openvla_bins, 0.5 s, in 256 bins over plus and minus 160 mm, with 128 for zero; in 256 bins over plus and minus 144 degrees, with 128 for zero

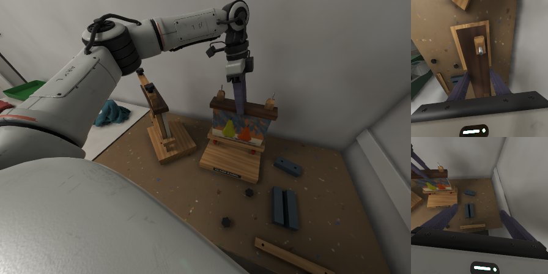R 285 60 89, 36 16 92, 83 40 -40, 128. L 137 -116 516, 25 74 62, 34 -67 66, 57. Base. Head 34 45. Camera 1347, 0 -71 -71

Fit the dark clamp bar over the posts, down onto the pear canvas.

128 128 128 128 128 128 255 128 133 133 128 128 128 94 128 128 128 128 128
